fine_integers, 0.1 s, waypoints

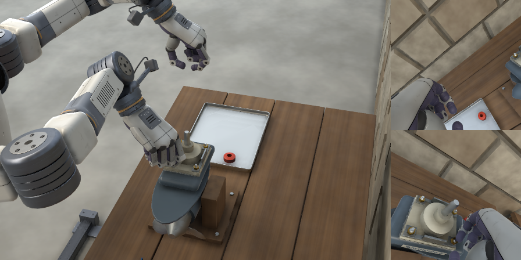R 496 64 212, 0 -1 -100, 91 -41 0, 6, tips 18 33 106, 17 65 109, 6 44 75, -10 40 66, -22 39 60. L 500 313 290, 0 0 -100, -100 9 0, 5, tips 18 -33 106, 18 -61 107, 6 -43 74, -10 -40 66, -21 -39 60. Base. Camera 768 -798 1012, -18 76 -62, 98 20 -3
49594,6424,21237,26333,17030,-14,635,1762,3307,10616,1718,6513,10947,646,4371,7462,-992,4010,6612,-2150,3884,5979,50038,31261,28969,-21108,23217,33,474,1761,-3256,10630,1818,-6113,10738,618,-4348,7439,-974,-4045,6614,-2109,-3925,5984,0,0,0

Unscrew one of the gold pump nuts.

51665,7266,21037,26255,17265,1,516,1742,3275,10662,1821,6110,10756,552,4387,7447,-1019,4010,6572,-2069,3883,5991,50210,31374,28839,-21048,23277,-22,453,1722,-3210,10611,1809,-6132,10747,597,-4362,7423,-979,-4060,6644,-2088,-3925,5996,4,37,8
